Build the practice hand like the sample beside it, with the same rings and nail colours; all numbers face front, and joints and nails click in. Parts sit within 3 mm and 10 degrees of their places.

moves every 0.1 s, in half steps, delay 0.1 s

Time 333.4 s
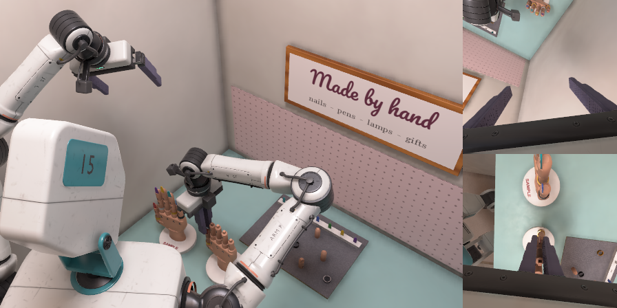C543 R466743432500600500566500575013e534669399 L429640465514582555401515504128e369629395

R500428500500500500515
R508422501500494500500
R523428502498486499500
R545450504498476499500
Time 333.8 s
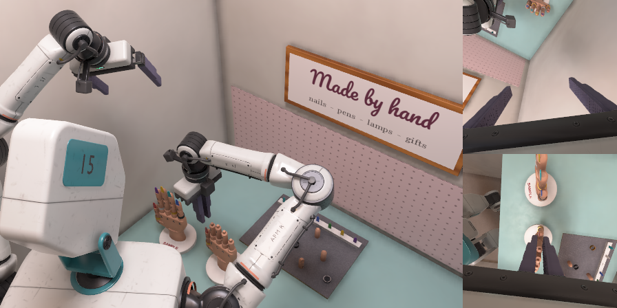C543 R467729432500600501564500576013e533665397 L429640465514582555401515504128e369629395

R564478504500464500500e535510468
R583510507500444500500e548530462
R597534510500424500500e553548460
R599552509501414498500e552556457
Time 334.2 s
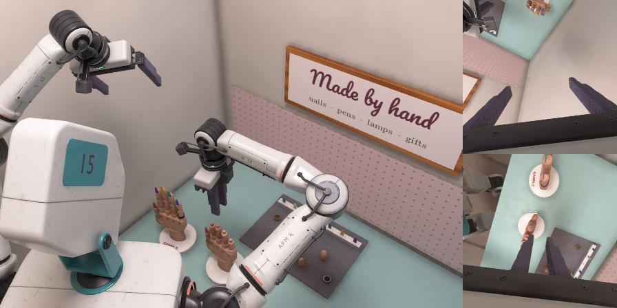C543 R480723433499600500540500592028e541667390 L429640465514582555401515504128e368629396

R595562507501412498500e546556455
R591570508501412498500e540554455
R588574509501412498500e533548457
R582578509501414498500e525540462
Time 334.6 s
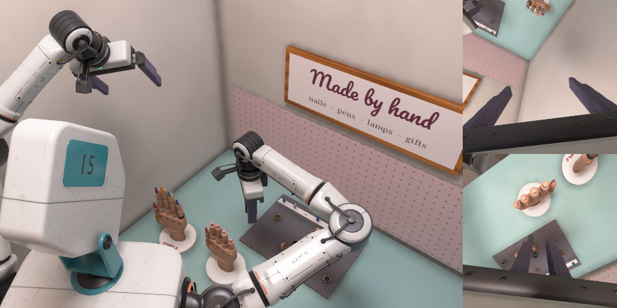C543 R502737435499600500474500597028e552680380 L429640465514582555401515504128e369629395

R578582509500418500500
R568580506500438500500
R552572504501462498500
R531554503501480498500
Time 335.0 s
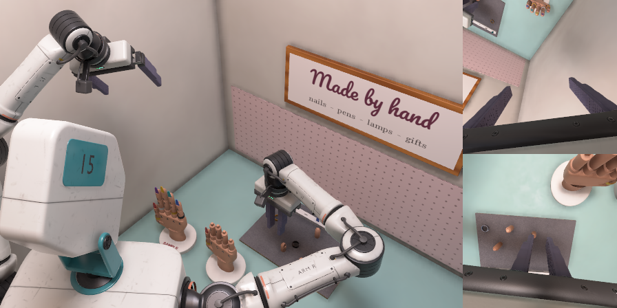C543 R519755437499600500425500567028e557689371 L429640465514582555401515504128e368629395

R515536501
R506518500
hold
hold
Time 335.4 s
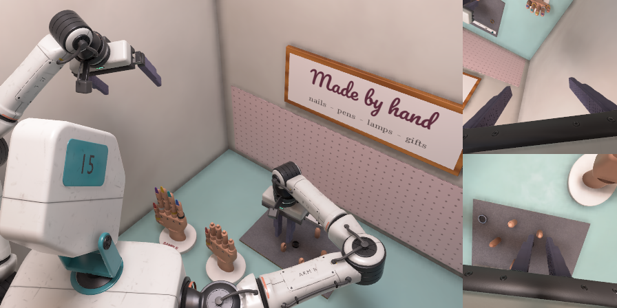C543 R524764437500600500420500560028e557692370 L429640465514582555401515504128e368629395

R499506502
R499514502500498500500
R500528500
R501542498
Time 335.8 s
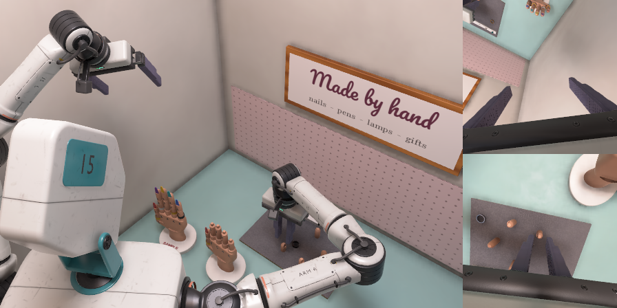C543 R524766437500600500419500559028e557692370 L429640465514582555401515504128e368629395

R501548498
R500544500
R499532502
R499520502
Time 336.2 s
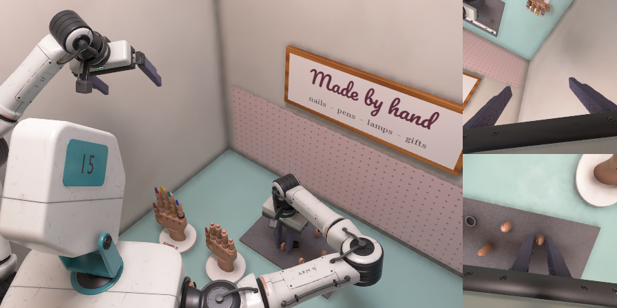C543 R524776437500600499419500559028e557695371 L429640465514582555401515504128e369629395

R500508500
hold
hold
R500500500500500500472
hold
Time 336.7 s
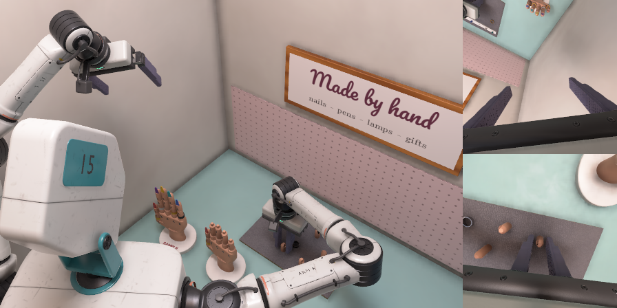C543 R524778437500600500419500559028e557695371 L429640465514582555401515504128e369629395

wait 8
R500502500
hold
hold
R500488500
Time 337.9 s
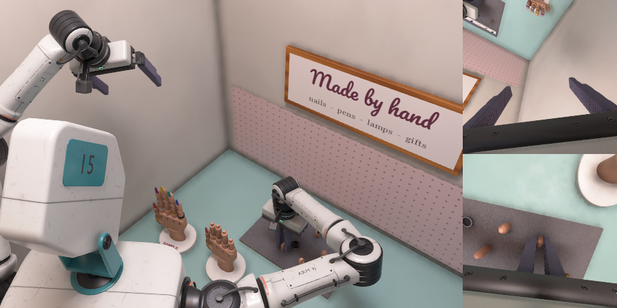C543 R524778437500600500419500559016e557695371 L429640465514582555401515504128e368629395

R498472499500504500500
R491444495500518500500e500480494
R483422489500536500500
R475418487500560500500
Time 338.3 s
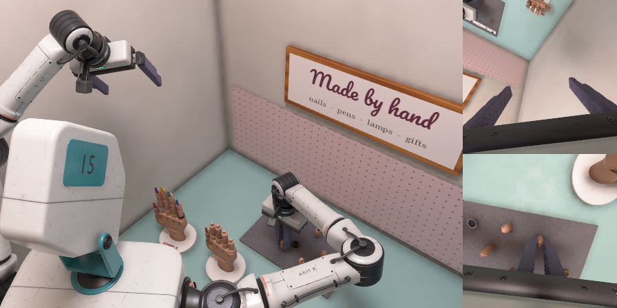C543 R523771437500600500423500564016e557693370 L429640465514582555401515504128e369630395

R466424483500580500500
R459430478498588499500
R455434477497590501500
R451438476499592502500e495474507
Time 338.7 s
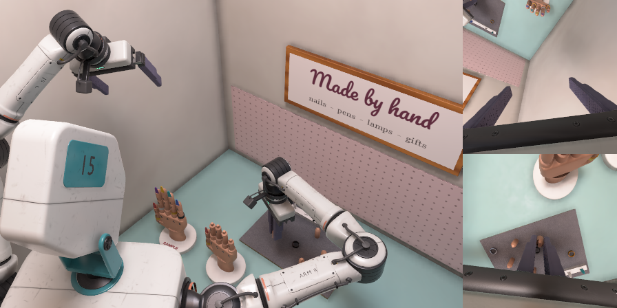C543 R516754433500600500469500595016e557689370 L429640465514582555401515504128e369630395

R448440472500592500500e491468512
R443442469500592500500
R439444469499586502500
R435446468497562501500
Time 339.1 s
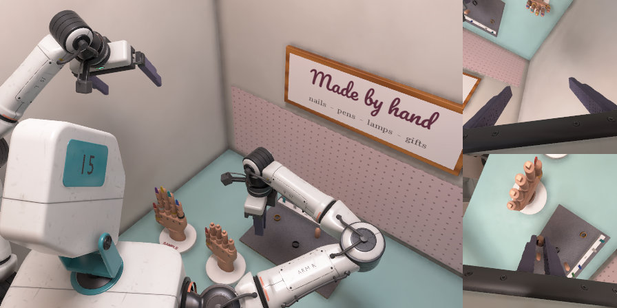C543 R504740427501600501538499593016e555683373 L429640465514582555401515504128e369630395

R436452466497536501500
R452466474500516500500
R469482485
R486494493499502502500
